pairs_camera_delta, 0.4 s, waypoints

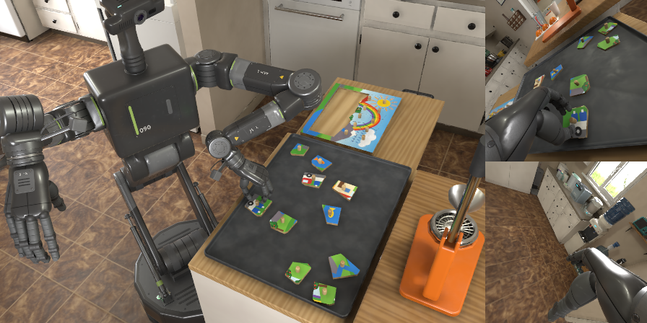R -348 128 850, 8 72 68, 14 67 -73, 96, tips 15 -12 123, 21 106 124, 4 106 125, -13 107 122, -28 104 102. L 43 112 1421, 9 73 68, -97 -10 23, 27, tips 14 -26 124, 24 -68 125, 6 -68 125, -10 -41 66, -22 -39 60. Base. Camera 1102, -8 -73 -68

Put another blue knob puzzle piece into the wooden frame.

R: position x=+0 y=+0 z=+0 rotation rx=-0.1 ry=-0.3 rz=-0.2 | L: position x=+0 y=+10 z=+9 rotation rx=-0.2 ry=-0.1 rz=+0.0 grip=-12 thumb thumb_x=+0 thumb_y=-6 thumb_z=+0 index index_x=+0 index_y=+8 index_z=+0 middle middle_x=+0 middle_y=+7 middle_z=+0 ring ring_x=+0 ring_y=+0 ring_z=-1 little little_x=+0 little_y=+0 little_z=+0 | base forward=+0 left=+0 turn_left=+0.0
